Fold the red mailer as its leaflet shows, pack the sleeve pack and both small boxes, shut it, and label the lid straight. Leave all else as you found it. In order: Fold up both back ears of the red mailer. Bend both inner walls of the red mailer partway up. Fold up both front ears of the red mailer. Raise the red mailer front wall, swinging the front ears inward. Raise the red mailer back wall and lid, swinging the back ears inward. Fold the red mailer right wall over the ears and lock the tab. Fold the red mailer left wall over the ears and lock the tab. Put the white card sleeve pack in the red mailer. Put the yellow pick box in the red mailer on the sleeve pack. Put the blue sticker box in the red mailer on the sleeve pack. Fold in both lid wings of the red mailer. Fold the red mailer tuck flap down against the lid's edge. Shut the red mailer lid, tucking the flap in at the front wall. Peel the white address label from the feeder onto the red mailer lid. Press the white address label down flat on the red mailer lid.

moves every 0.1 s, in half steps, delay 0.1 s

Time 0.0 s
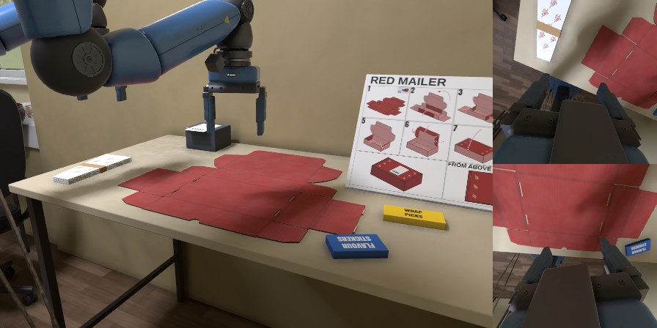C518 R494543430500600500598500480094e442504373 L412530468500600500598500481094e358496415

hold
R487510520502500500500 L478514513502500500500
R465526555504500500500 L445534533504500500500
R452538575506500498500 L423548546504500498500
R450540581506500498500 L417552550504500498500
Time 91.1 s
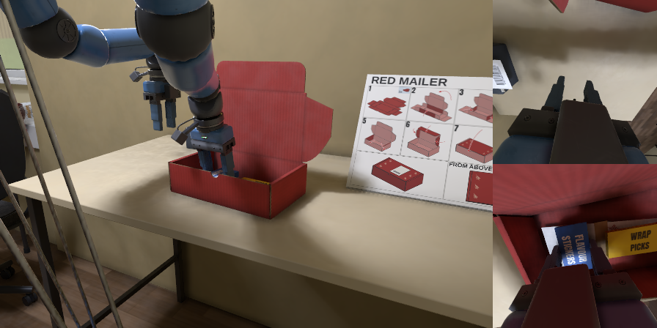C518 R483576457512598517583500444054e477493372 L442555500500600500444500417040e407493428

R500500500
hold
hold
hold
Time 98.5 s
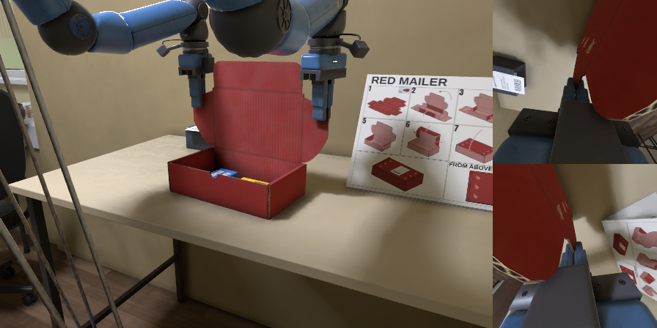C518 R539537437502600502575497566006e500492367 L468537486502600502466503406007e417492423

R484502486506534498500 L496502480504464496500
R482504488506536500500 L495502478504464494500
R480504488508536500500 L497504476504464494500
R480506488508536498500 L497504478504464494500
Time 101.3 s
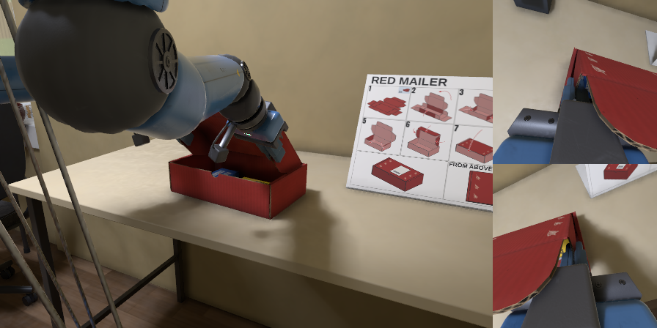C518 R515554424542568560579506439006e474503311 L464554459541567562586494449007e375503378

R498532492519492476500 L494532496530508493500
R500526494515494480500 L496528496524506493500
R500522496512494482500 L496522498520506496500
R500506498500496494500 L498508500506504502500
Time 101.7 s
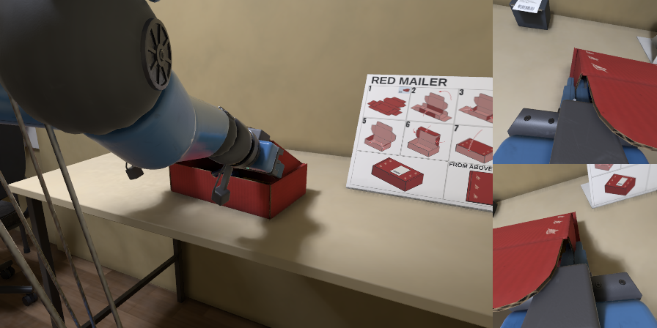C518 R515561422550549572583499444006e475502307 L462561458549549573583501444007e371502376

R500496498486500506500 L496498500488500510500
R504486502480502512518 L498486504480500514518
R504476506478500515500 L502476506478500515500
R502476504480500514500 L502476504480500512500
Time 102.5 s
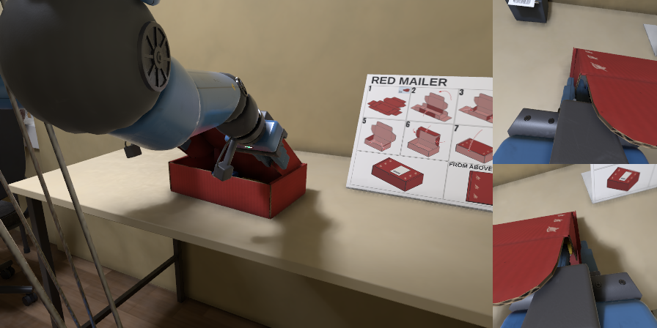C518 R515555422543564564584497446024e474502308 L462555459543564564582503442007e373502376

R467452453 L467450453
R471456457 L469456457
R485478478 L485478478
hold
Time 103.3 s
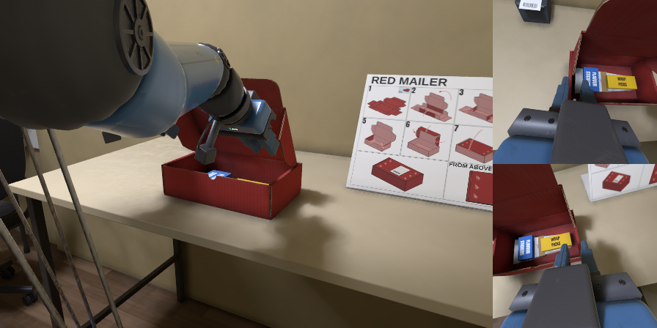C518 R509546414543564564584498446024e474499297 L456546450543564564582503442025e363499372

hold
hold
R490466510488480488512 L476510503490512508540
R483434520475460479500 L452518505482524516540
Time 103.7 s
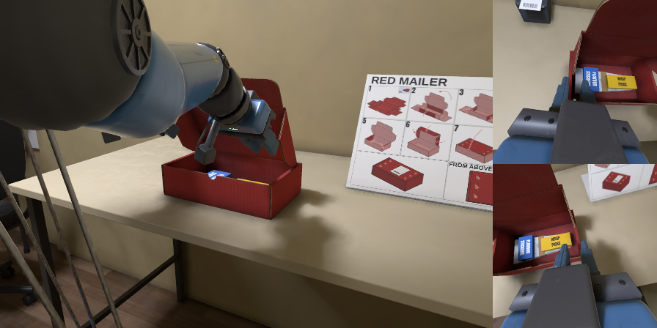C518 R509546413543564564584498446024e474499297 L456546450543564564582503442025e363499372

R479422523469454475500 L446516507480528518540
R479422521469454473500 L450514509480530518540
R479424521471452473500 L458514515480530518540
R479426521471452475500 L473514525482532518534
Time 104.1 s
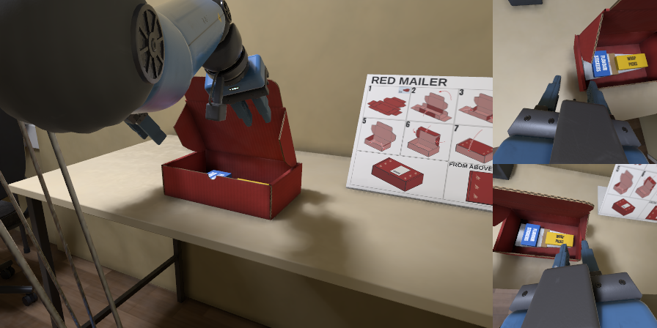C518 R505530418535570562594473478034e475501303 L445550451544578545568503427060e369499363

R481432522471452475500 L489512536490536516500
R481438522469452475500 L501508550496542514500
R481446520469452475500 L516508562502544512500
R479454523471452475500 L528506571504546510500
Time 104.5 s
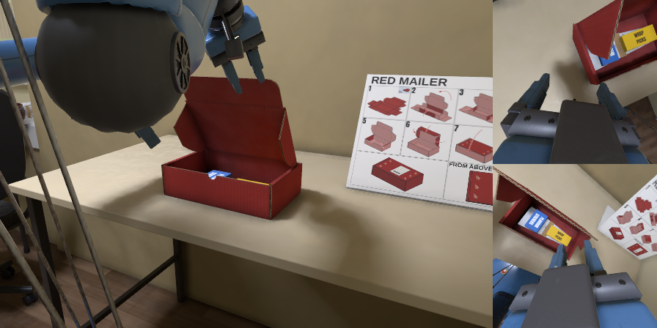C518 R500515422527577557587455520036e477504317 L442552459544586526545504411094e381503372

R471462533471454475500 L538506577504546510500
R461472545471454473500 L542504583506548510500
R451504557471452475500 L542504585506548510500
R449534559473456477500 L542504583504546510500
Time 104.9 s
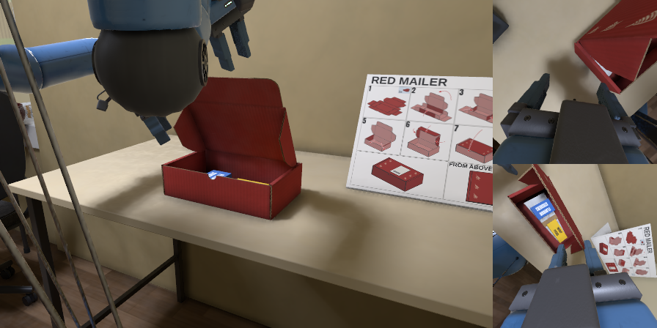C518 R494507429524584548563449558036e478504336 L450554476545588513511509401094e392504395

R467530537484474484500 L542504581506546510500
L542504577506546510500
R500500498500498500500 L548506563506546510500
L555510545506542510500
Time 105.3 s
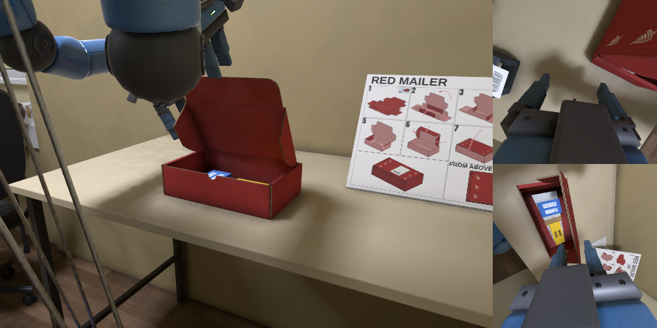C518 R486512438525587542543451576036e477503345 L459555494541591501475512404094e403497420

L570518514504524506500
L586526488
L589530466500500500500
L589528454
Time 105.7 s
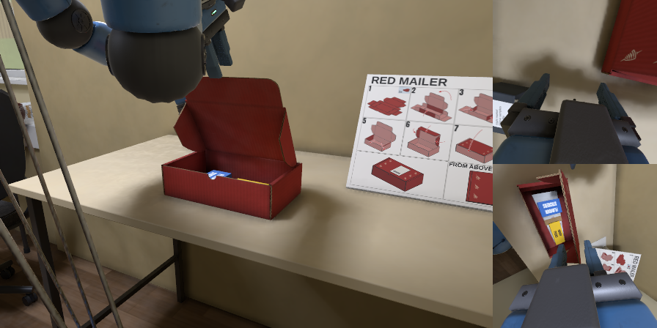C518 R487512438524587542543451576036e477503345 L474559499536593495455513411094e414488433

L585524450
L581520452
L575514452
L571510452
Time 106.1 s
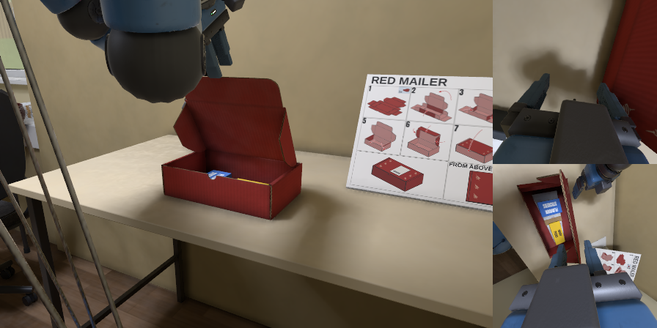C518 R487512437524587542543451576036e477503345 L493565488536593495456513411094e425484432

L569508452
L565504456
L539502473
hold
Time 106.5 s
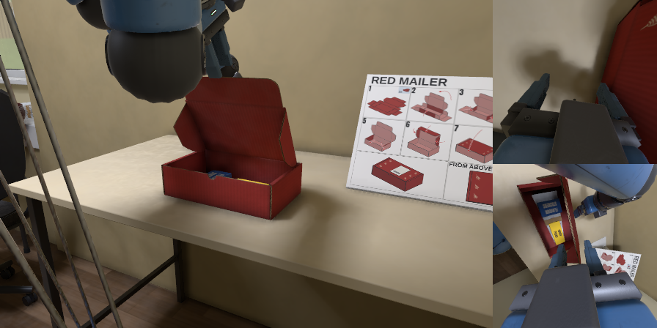C518 R487512438524587542543451576036e477503345 L509567478536593496456513411094e434479431

L500500500
hold
hold
R504518508 L496498494
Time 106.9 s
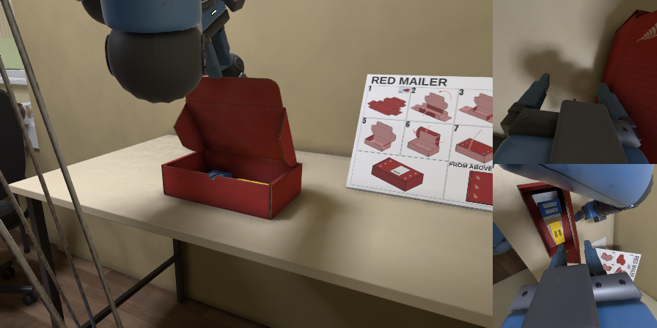C518 R487512438524587542543451576036e477503345 L510567477537593496456513411094e436478431

R510536516 L494498490
R512544520 L496500492
R510540518
R506524512
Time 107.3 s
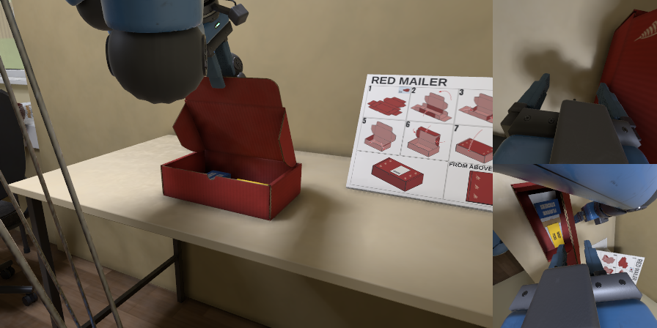C518 R488518441524587542543451576036e477503345 L510566476537593496456513411094e434480429

R502506504500500502500
hold
R500498498500500500494
hold
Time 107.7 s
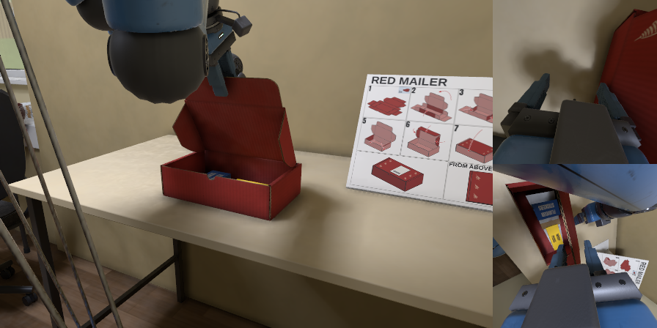C518 R489521442524588542543452576036e477503345 L510567476536593495456513411094e434480429

hold
hold
hold
R500500500500500500494
hold
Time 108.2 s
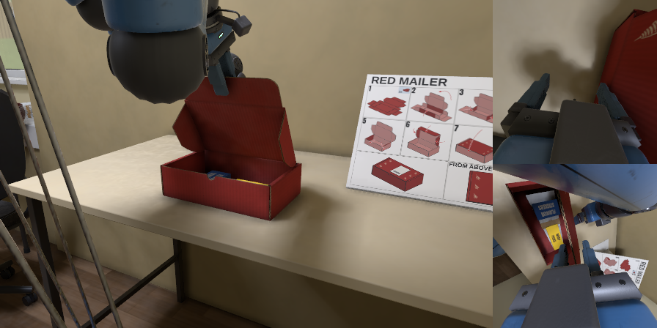C518 R489521442524588542543452576030e477503345 L510567476536593495456513411094e434480429

R500500500500500500494
hold
R500498500500500500494
hold
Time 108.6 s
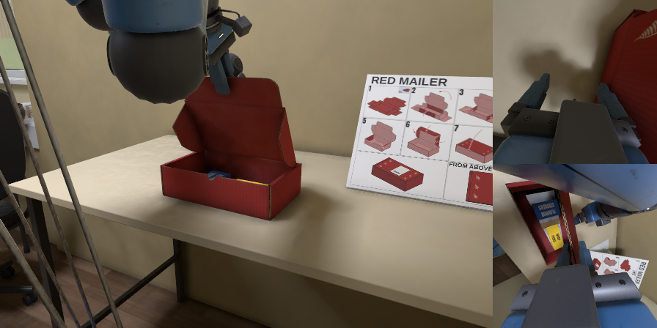C518 R489521442524588542543452576018e477503345 L510567476536593495456513411094e434480429

R500500500500500500496
hold
R498500500500500500497
hold
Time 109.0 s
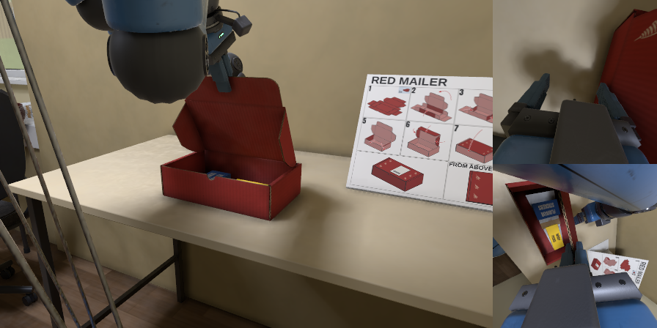C518 R489521442524588542543452576007e477503345 L510567476537593495456513411094e434480429

R500500500
hold
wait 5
R498504496514500492500
R494506490528500485500
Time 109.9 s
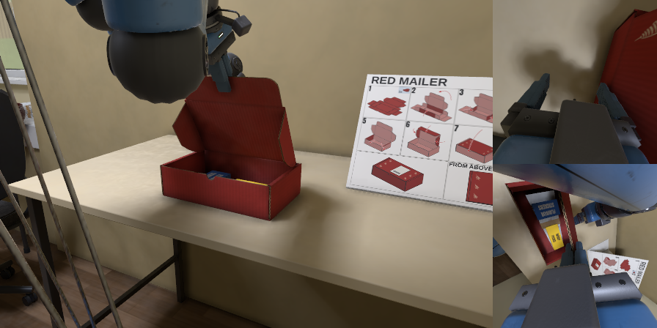C518 R489521442524588542543452576006e477503345 L510567476537593495456513411094e434480429

R492510488534500483500
R494512488534500481500
R494514488532500481500
R496514490532500481500
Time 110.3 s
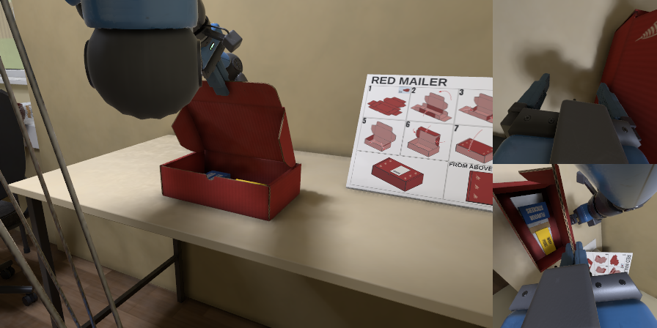C518 R488522440534572560536431563006e477504329 L510567476537593495456513411094e434480429

R496516492532500481500
R496518490532500481500
R496518490534500481500
R498518492532500481500
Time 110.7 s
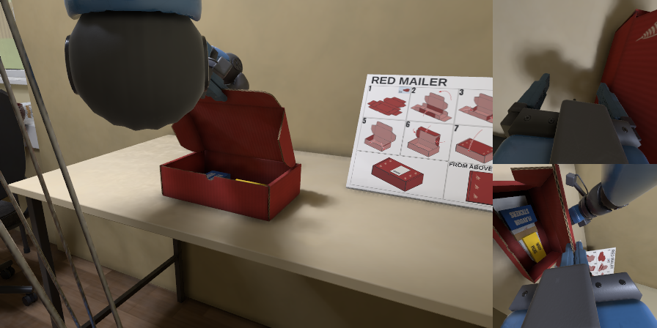C518 R487525438543550575525414544006e480504317 L510567476537593496456513411094e434480429

R498518492532500481500
R498518492532500481500
R498518494532500481500
R498518496532500481500
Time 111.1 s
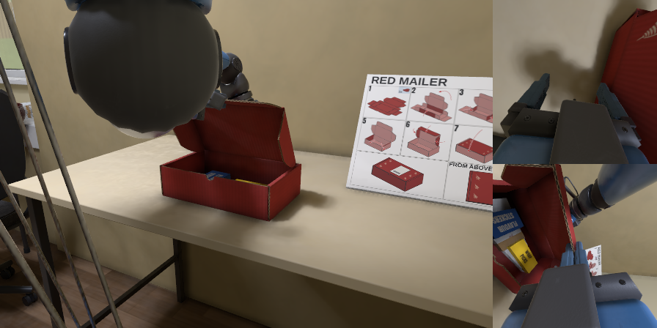C518 R486527437548524584512403521006e483503312 L509567476537593496456513411094e434480429

R498518496532500481500
R498518496532500481500
R500518496532500481500
R500518498532500481500
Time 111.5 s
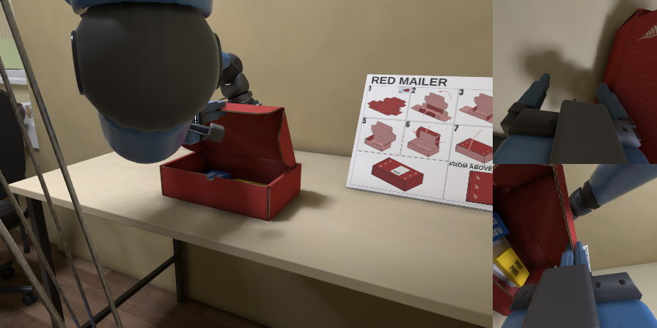C518 R486531436550496587498400497006e482504315 L510567476537593496456513411094e434480429

R500518498532500481500
R500518498530500483517
R500512498518498490500
hold
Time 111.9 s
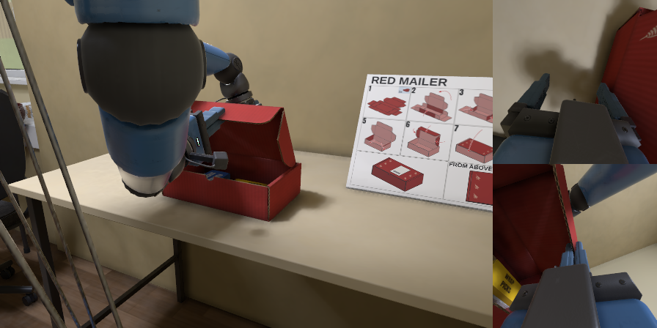C518 R486533436547468582484405472006e478504327 L510567476537593496456513411094e434480429

hold
hold
hold
R500502500500502500512
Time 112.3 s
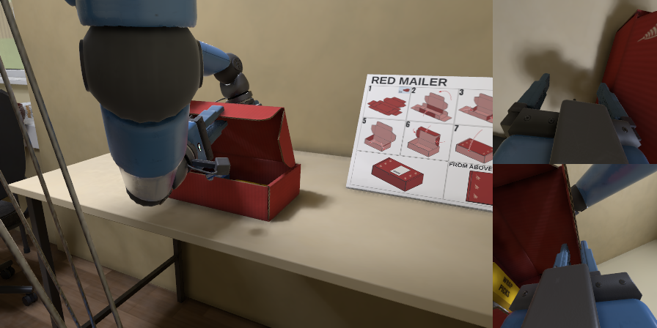C518 R486534436546466582483406470024e477504328 L510567476537593496456513411094e434480429

R500510502498502502500
R500520504496500502510
R500526502492498504500
R500530500488500506509
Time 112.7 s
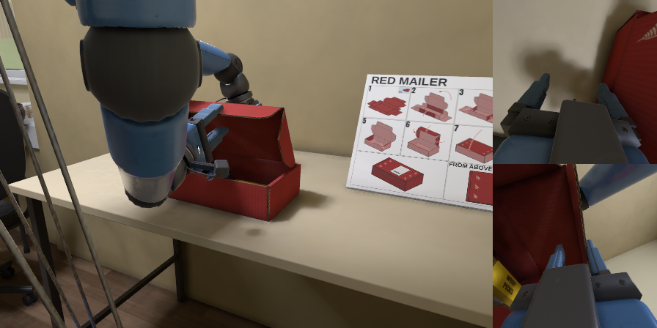C518 R486536436547467582484406471047e477504329 L510567476537593496456513411094e434480429

R500534498484500508500
R498534498480500510500
R498536494476500513500
R498538492476500515500
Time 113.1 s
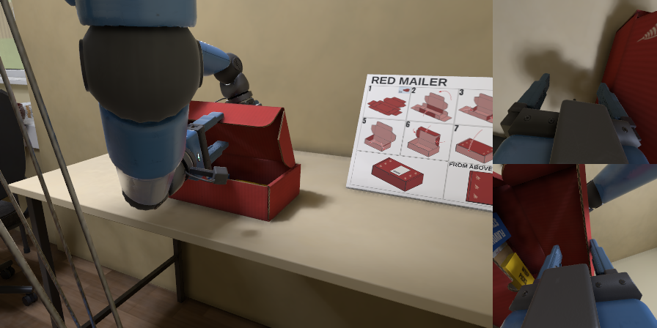C518 R486542436548479585490402482057e477504328 L510567476537593496456513411094e434480429

R498536492474500513500
R496532494474500513500
R498526496476500513500
R498514496478500513500
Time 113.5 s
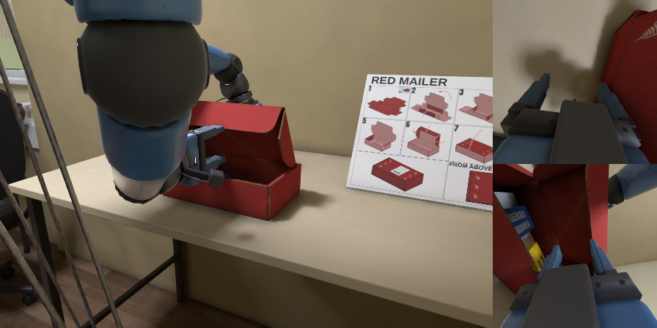C518 R485550435550499587500400500056e479504322 L510567476537593496456513411094e434480429

R496492492478500513500 L498500500
R492472486480500512500
R492460482476500515500
R490456480470500517500
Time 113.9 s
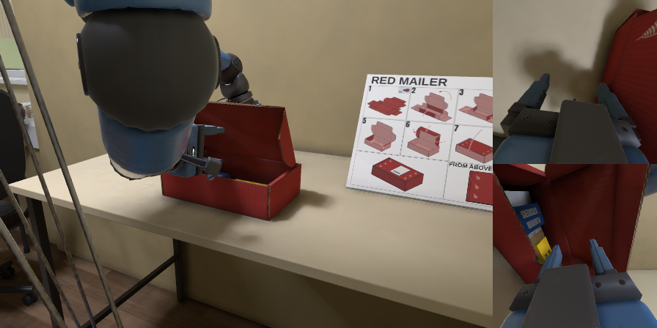C518 R484549433549518585509402516056e482504316 L509567476537593495456513411094e434481429

R485450474468500517500
R481448468468500517500
R479444465468500517500
R481438468468500519500
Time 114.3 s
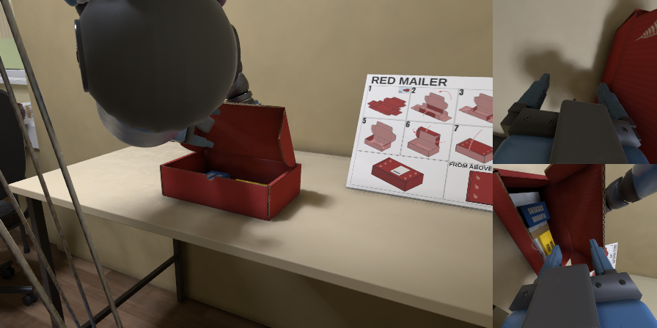C518 R481538427545543578522410537056e486502308 L509567476537593496456513411094e434481429

R494432492468500519500
R510430520468500517500
R523444541470500515500 L500500500
R525462547474500513500
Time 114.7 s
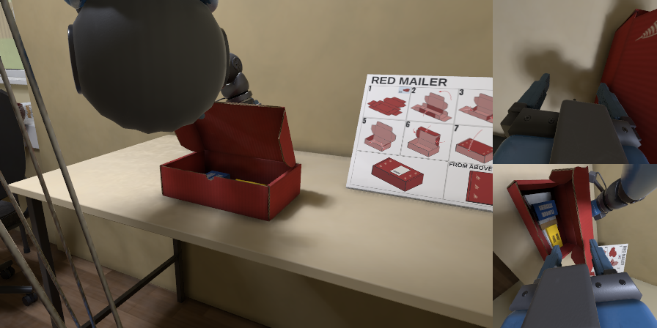C518 R480524425537566565533425557056e482503313 L509566476537593496456513411094e434481429

R517480532486500508500
R506494510496500502500
hold
hold
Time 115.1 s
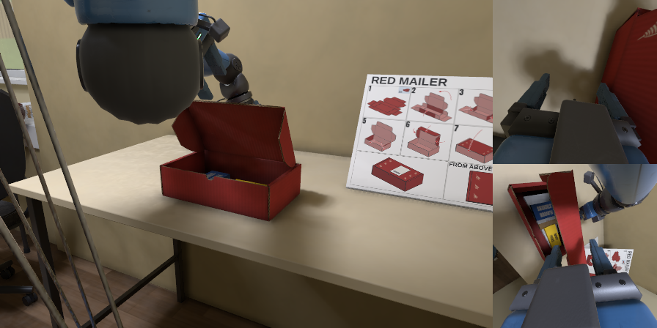C518 R483519432532576557537435566056e478504326 L509567476537593495456513411094e434481429

hold
R500500500
hold
R510502520 L500500498500502500500
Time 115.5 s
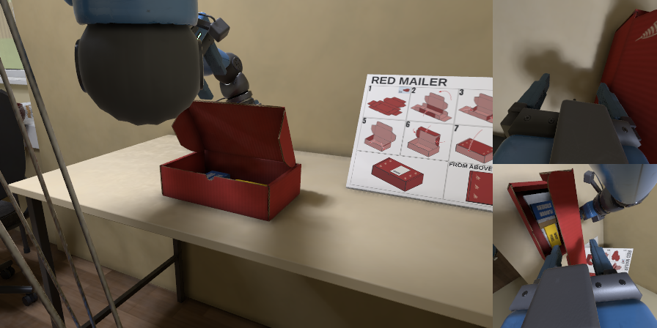C518 R483518431532575557537434566056e478504325 L509567476537593496456513411094e434481429

R529502551500502500500 L500500492
R527522547492504504500 L500500492500502500500
R502562504480502510500
R483588472474500517500
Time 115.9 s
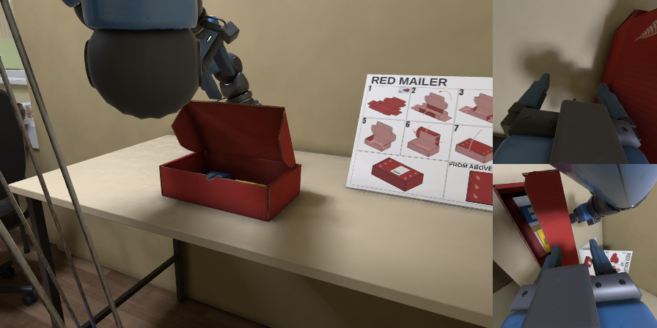C518 R488521439532577555539437567056e477504333 L509566475537593495455513412094e433481428

R481592466470500517500
R487580474472500515500
R490576480474500513500
R498554498484500510500
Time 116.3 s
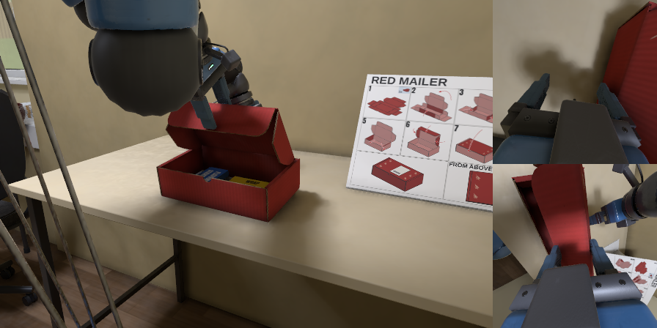C518 R484538434523590538545455577056e477504334 L509567475537593495454513412094e433481428

R504536508492500506500
R506526512496500504500
R508518516496500502500
R510512516
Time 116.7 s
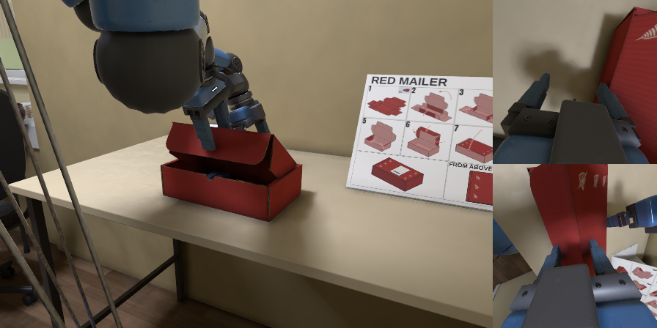C518 R484547434518593531547464581056e477504337 L509566475537593495454513412094e433481428

R508512514
R504518510
R502524506506500496500 L498502498
R502528502510500494500
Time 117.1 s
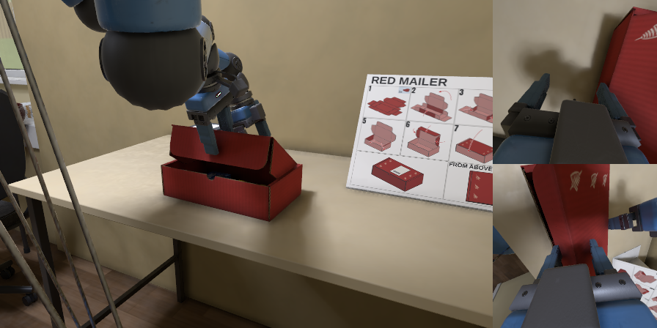C518 R486550436517594529547466581056e477504339 L509566475537593495454513412094e433481428

R500530498512500494500
R498530496512500494500
R496530494510500494500
R498522496508500496500
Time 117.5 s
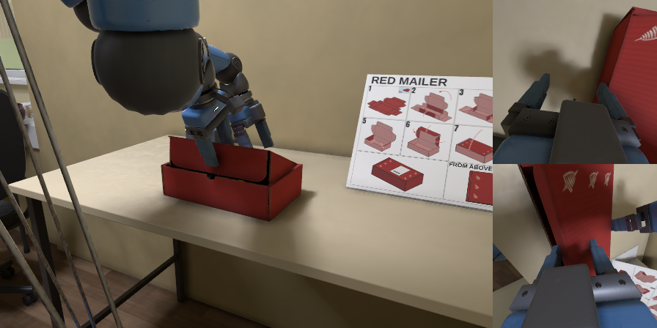C518 R485557435521591536546458578057e477504334 L509566475537593495454513412094e433481428

hold
hold
hold
R500504500488500506521
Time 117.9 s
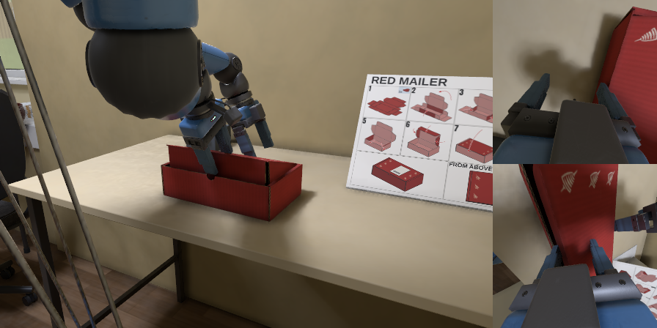C518 R485559435523589540545454577057e477504332 L509566475537593495454513412094e433481428

R498508496476500513500
R498510496472500515500
R498512498474500515500
R498512498478500513500
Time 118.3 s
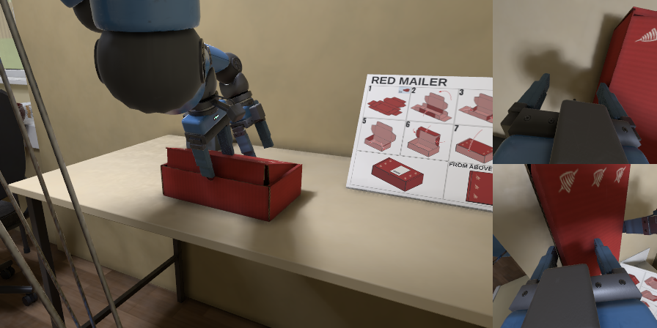C518 R484561434516595527548469582078e477504338 L509567475537593495454513412094e433482428

R498514498482500510500
R498516498488500506500
R500516498494500504500
R500518498
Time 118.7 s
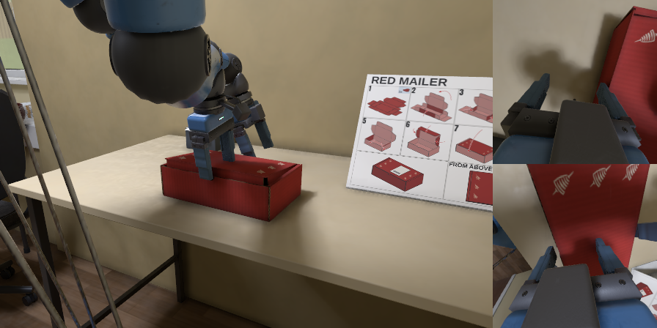C518 R484564433509598515550483585078e478503345 L509567475537593495454513412094e433482428

R500520500
R500514500
hold
hold
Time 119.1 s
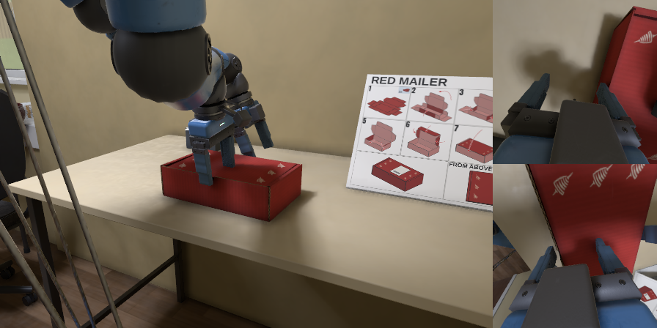C518 R484566433508599514550483585078e478503345 L509567475537593495454513412094e433481428

L494466504
L484436510502500500494
L467446521512494500500
R500500500 L451472533524488499500
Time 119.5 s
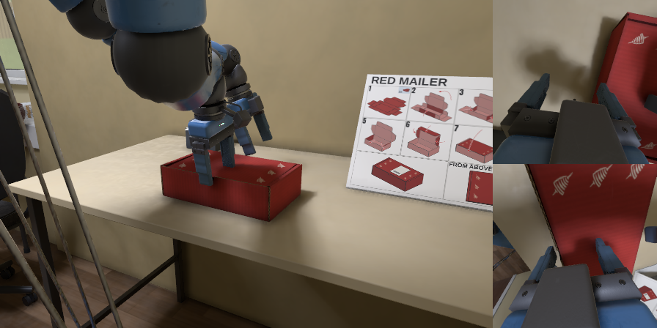C518 R484566433508599515550483585078e478503345 L508560475537593496454514412094e429485425

R500474502 L437486544530484499494
R498442508498502502460 L429490548532482499500
R492430520500518504460 L425490548534484499494
R487436532502536506460 L421490548534484499500
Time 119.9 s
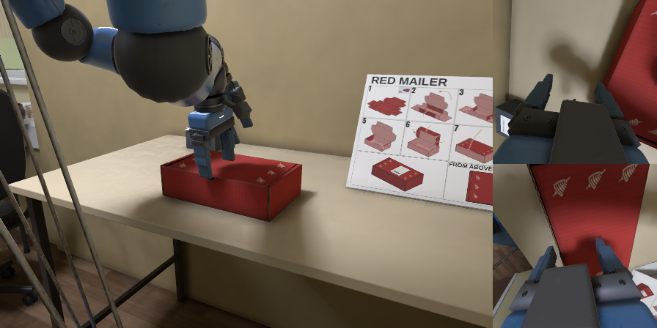C518 R484561434507599514550484585078e478503346 L495555484536591519464532412083e417495416

R481442546502548508460 L423490546532484499494
R479442557502554510465 L423492546532484499500
R477442559502558510500 L425492548534484499494
R477442559504558510500 L423490548534482499500
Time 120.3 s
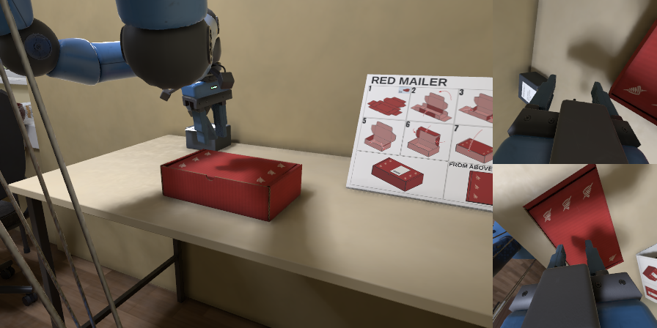C518 R480547443506599513576487563032e477500357 L478553494533583545474554420071e406500408

R477442559504558510500 L423488546532482499494
R477442559504558510500 L423486544532484499500
R477442559504558510500 L423486544534484499494
R479442561504558510500 L421488546534482501500
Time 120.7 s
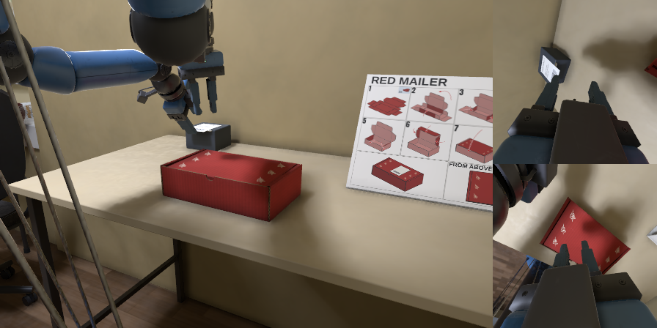C518 R476536455505599513595491529026e476493371 L463551503528571565483570431059e398503401

R479442561504558510500 L421488544532482501494
R479446557504552510500 L423486544532484499500
R487466534502532506500 L421486542534484499494
L423484542534484499500
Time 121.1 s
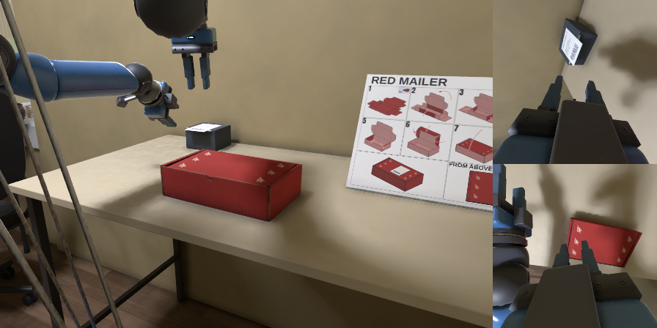C518 R471523468504599514599498485026e474484384 L446548513518552583491585448047e394504397

L431486536528484499494
L441488529524486499500
L443488527524488499494
L445488527524488499500
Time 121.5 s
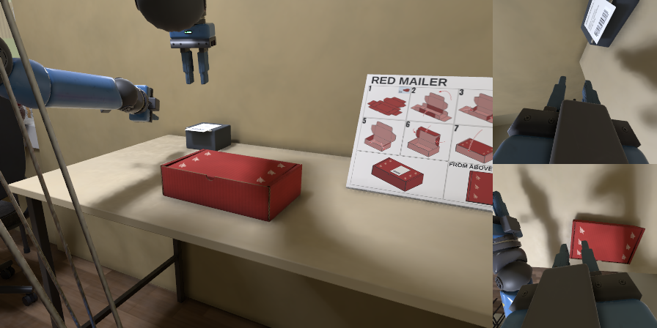C518 R470521471504599514597500476026e473483385 L428545523507530595497595470035e393504397

L447488529522488499500
R500498500 L445488529524488499500
L439486530526486499500
L439484530526486499500
